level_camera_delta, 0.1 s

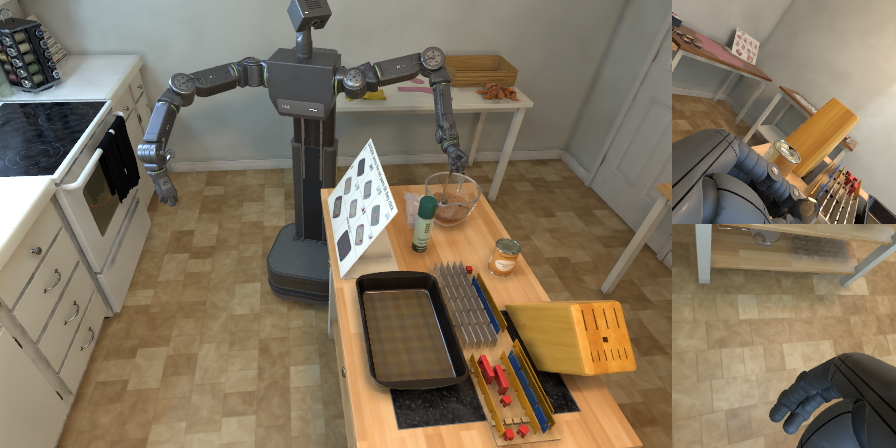R -600 944 1255, -38 85 36, 64 52 -57, 30, tips 13 18 105, 20 60 105, 5 61 105, -8 34 55, -18 33 50. L 438 792 1266, -52 20 -83, -85 -3 52, 0, tips 11 -35 103, 20 -42 105, 5 -44 106, -9 -36 47, -18 -36 43. Base. Camera 1894, 2 64 77, 100 -3 0

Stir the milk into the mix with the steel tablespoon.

R500500500500500500501t500500500m500499501r500500500l500500500 L452501498500501500500t505468480i492524485m499516489r500500500l500500500 B500500500
